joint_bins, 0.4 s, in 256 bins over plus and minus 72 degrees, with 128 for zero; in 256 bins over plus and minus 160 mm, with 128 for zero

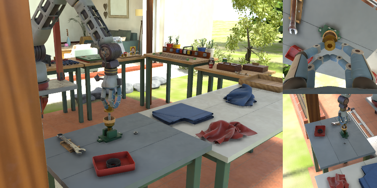R joints -20 36 109 0 35 -94, 687 184 172, 1 0 -100, -41 91 0, 22, tips 18 -19 146, 18 20 146, -18 6 142, -18 -6 142. Torso joints 556. Camera 1692 -491 590, -73 62 -29, 65 76 0

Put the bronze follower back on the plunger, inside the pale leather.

128 130 128 128 126 128 16 128 128 128 128 128 128 128 128 128 128 128 128 128
